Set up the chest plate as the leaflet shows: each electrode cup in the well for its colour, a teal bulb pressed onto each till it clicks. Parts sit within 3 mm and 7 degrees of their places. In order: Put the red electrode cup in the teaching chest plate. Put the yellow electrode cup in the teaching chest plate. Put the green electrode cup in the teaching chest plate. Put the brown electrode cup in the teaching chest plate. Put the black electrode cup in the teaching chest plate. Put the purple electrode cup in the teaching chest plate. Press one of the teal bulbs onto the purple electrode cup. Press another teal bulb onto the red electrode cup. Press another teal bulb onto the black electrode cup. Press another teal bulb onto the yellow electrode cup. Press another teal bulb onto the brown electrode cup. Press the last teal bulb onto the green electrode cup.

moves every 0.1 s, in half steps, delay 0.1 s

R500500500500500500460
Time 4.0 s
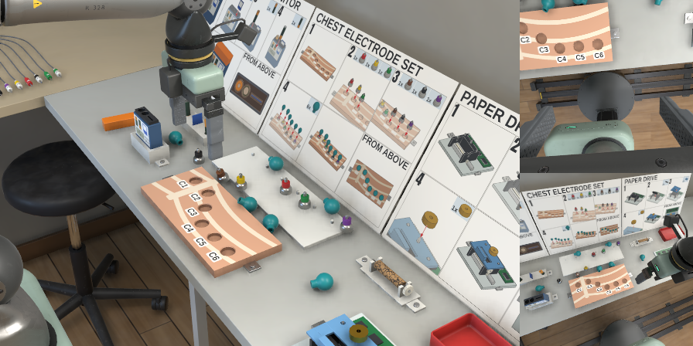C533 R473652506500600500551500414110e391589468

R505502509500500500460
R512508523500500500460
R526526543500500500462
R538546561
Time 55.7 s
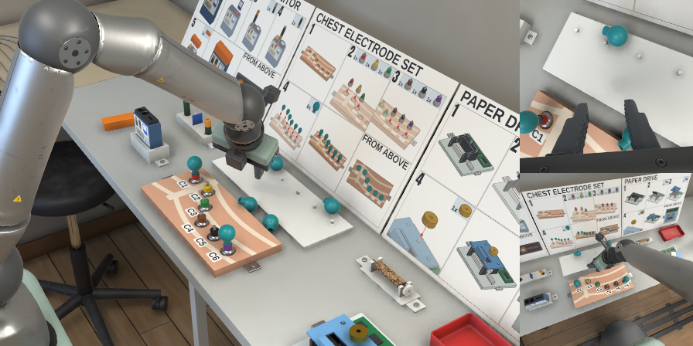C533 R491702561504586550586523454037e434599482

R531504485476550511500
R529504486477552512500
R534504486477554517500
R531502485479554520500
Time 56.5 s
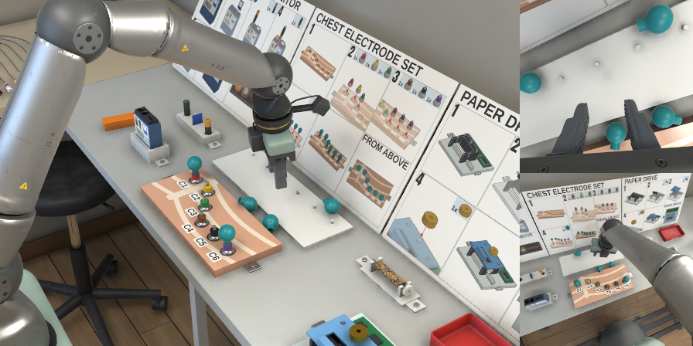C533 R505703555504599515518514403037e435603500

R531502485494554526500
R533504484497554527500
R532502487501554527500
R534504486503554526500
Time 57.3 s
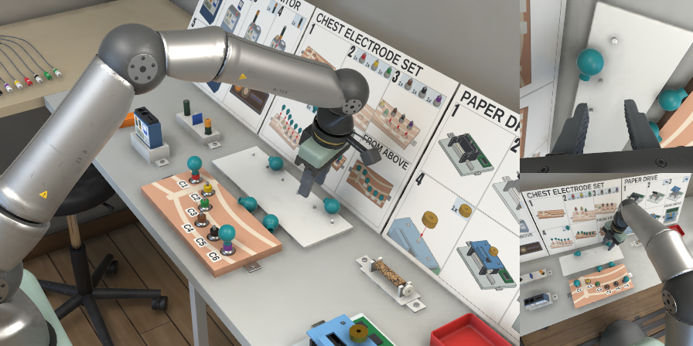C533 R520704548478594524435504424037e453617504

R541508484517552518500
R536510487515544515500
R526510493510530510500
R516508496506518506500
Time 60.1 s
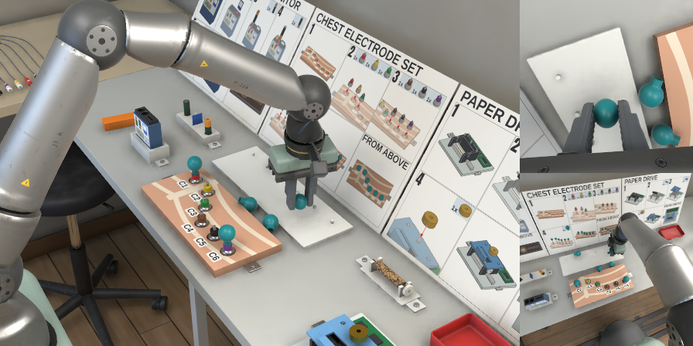C533 R512707539498600508405500470024e440609506

R443486474445516487500
R443488474445514487500
R443488474444514489500
R441486475444516489500
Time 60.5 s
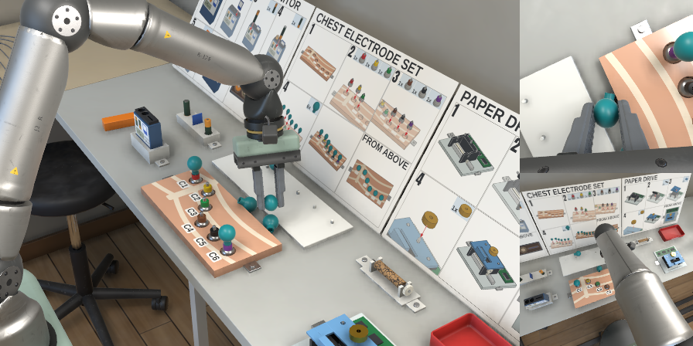C533 R499704534507594468402500481024e425607516

R440486474443516492500
R436486474444516494500e461534562
R433488473447514495500e461536558
R433490473452512496500
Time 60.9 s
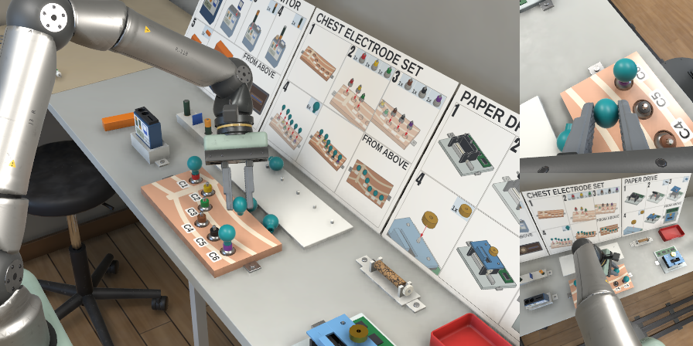C533 R485701528505573432400500492024e415612528

R450500479465510499500
R471510489479506500500
R487510493
hold
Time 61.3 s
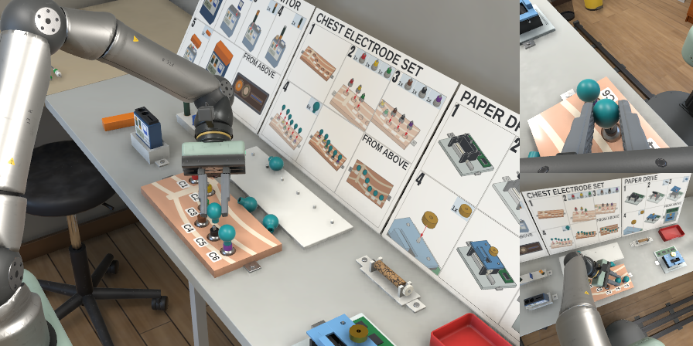C533 R476702524502556417400501498025e410617536

hold
hold
R501506502500500504490
R499512503500500509500
R499516503
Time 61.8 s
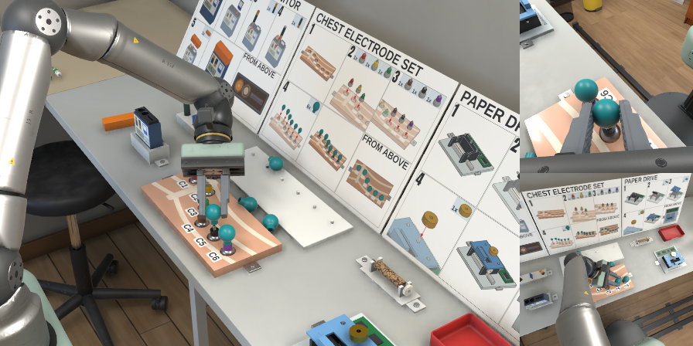C533 R476702524501556417400499498026e410618536

R500516500
R500516500
R500514500
R500514500
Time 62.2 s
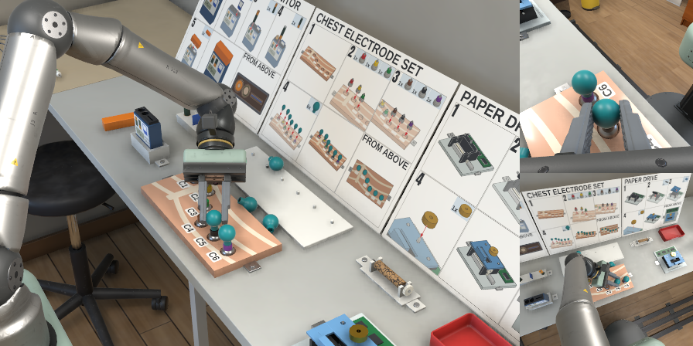C533 R476705525499556417400497498026e412620538

R500516500503500501500
hold
hold
R500504500
R500494500
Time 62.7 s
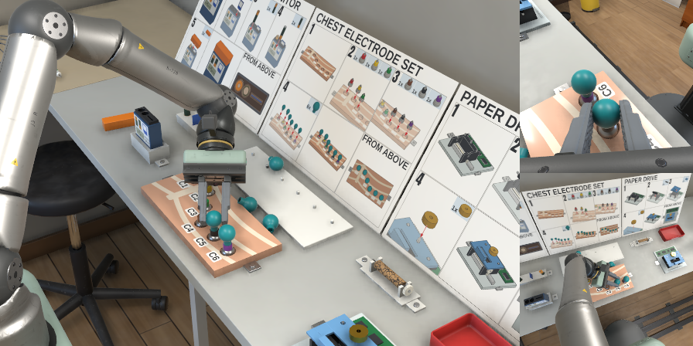C533 R475706525499555417400497499027e412620538

R500492500
hold
R500498500
R500498500
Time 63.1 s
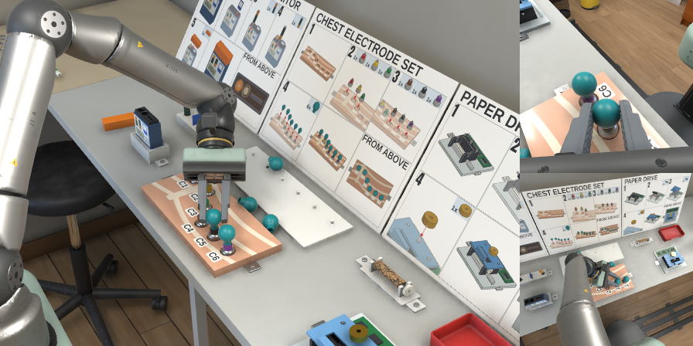C533 R476705525499557418400496498027e411619537

hold
hold
hold
R500506500
R500510500
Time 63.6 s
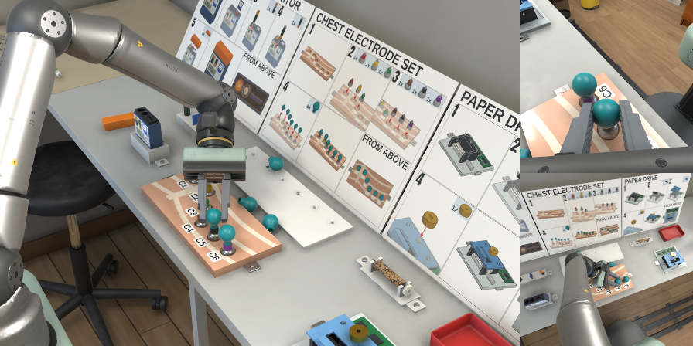C533 R476704525499557418400496498027e411619537

R500508500
hold
hold
R500502500500500500511
hold
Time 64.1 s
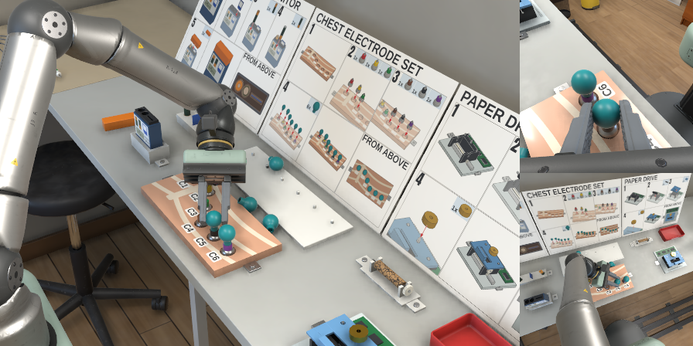C533 R476706525499556417400496498027e412620538

hold
hold
R500492504
R502478512503500501500
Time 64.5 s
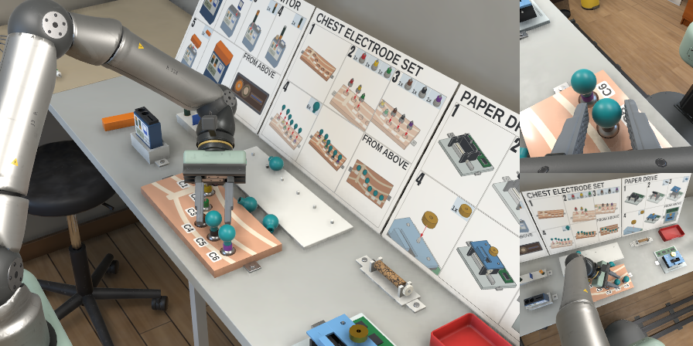C533 R475706525499556417400496499038e412620538

R510474531514496501500
R526484556530492502500
R536494569544488501500
R537500571551486502500
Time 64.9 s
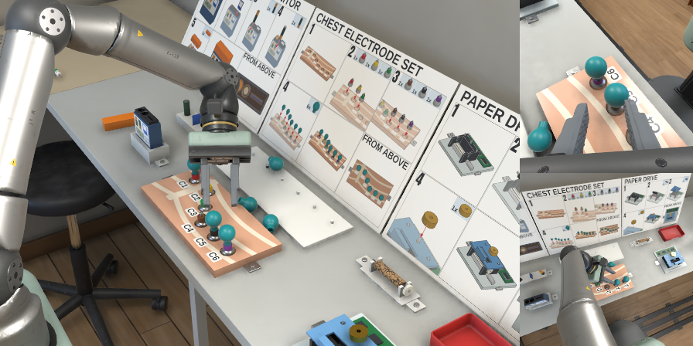C533 R479701534502569428400496494038e412617534

R535504568553484505500
R536506567555484509500
R535506565556484511500
R532506562556484511500
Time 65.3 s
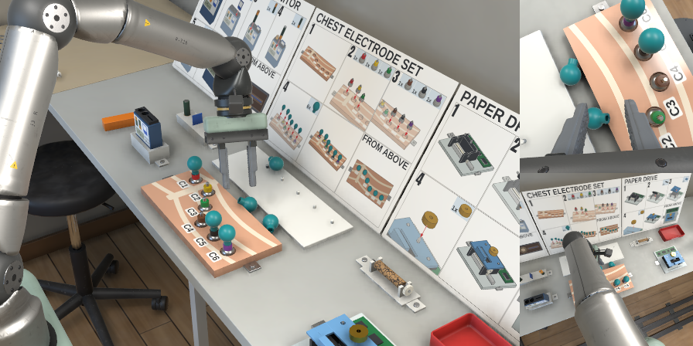C533 R487702549505592461402497480038e416611526

R532506562557484512500
R532504562556484515500
R533506564554484516500
R532508567553484517500
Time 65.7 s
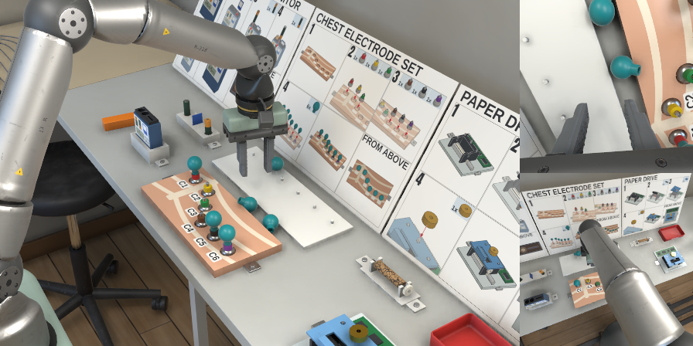C533 R495703563497600502405498467038e425608517

R535508568551484518500
R537510571547484520500
R531514561539486517500
R520516541527492512500
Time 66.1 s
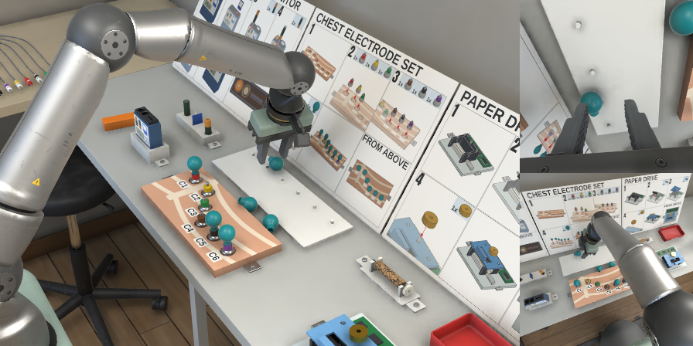C533 R502705578482592536410499456038e440614514

R511510524515496507500
R503506510506498503500
hold
hold
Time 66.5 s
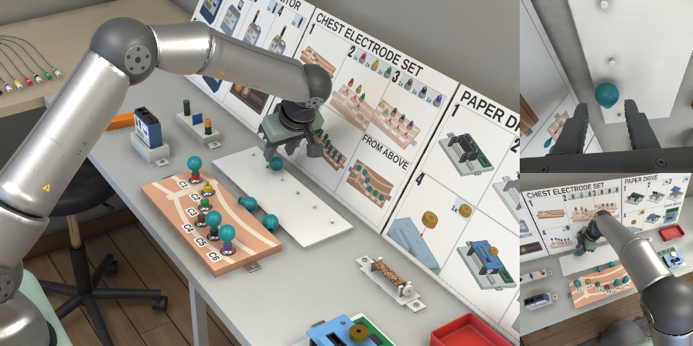C533 R504707582476587544412500453038e448619514

hold
R499510503505500502500
R497518506510500506500
R497524506515500510500
R495526507519500510500
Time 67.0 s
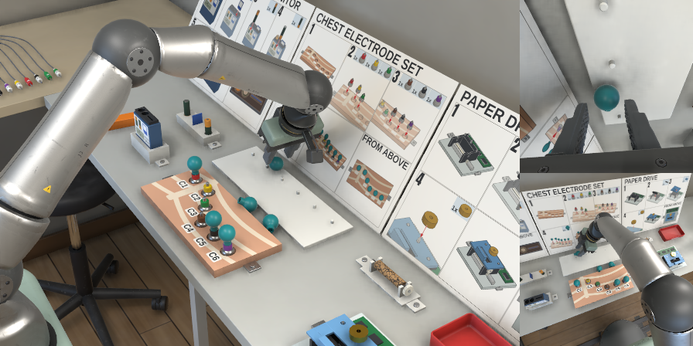C533 R504709583475584547412500453038e449620513

R496524505515500507500
R497516504510500506500
R497508504
hold
